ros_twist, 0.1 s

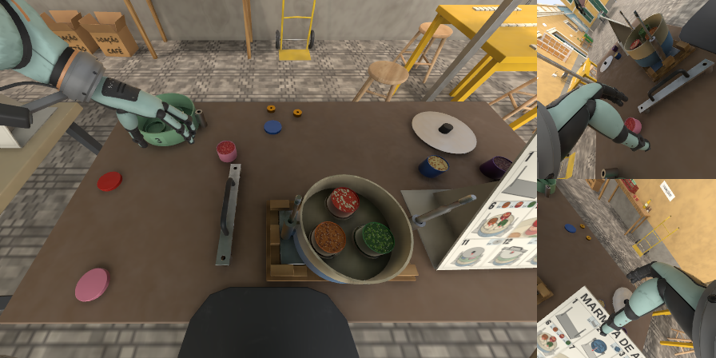R 399 -410 338, -1 0 -100, 99 17 -1, 81, tips 13 -10 103, 18 89 104, 3 90 105. L 454 193 180, 0 -1 -100, -16 99 -1, 75, tips 12 5 104, 18 -83 105, 3 -83 105. Base. Head 0 43. Camera 220 0 435, 51 0 -86, 0 -100 0

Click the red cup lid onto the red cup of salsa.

right_twist: {linear: {x: 0.000, y: 0.000, z: 0.000}, angular: {x: 0.00, y: 0.00, z: 0.00}}
right_gripper: {position: 0.081}
right_thumb: {thumb_x: 0.000, thumb_y: 0.000, thumb_z: 0.000}
right_index: {index_x: 0.000, index_y: 0.000, index_z: 0.000}
right_middle: {middle_x: 0.000, middle_y: 0.000, middle_z: 0.000}
left_twist: {linear: {x: 0.008, y: 0.236, z: 0.002}, angular: {x: -0.04, y: -0.01, z: 0.67}}
left_gripper: {position: 0.075}
left_thumb: {thumb_x: 0.000, thumb_y: 0.000, thumb_z: 0.000}
left_index: {index_x: 0.000, index_y: 0.000, index_z: 0.000}
left_middle: {middle_x: 0.000, middle_y: 0.000, middle_z: 0.000}
cmd_vel: {linear: {x: 0.000, y: 0.000}, angular: {z: 0.00}}
head: {pan: 0.00, tilt: 0.00}
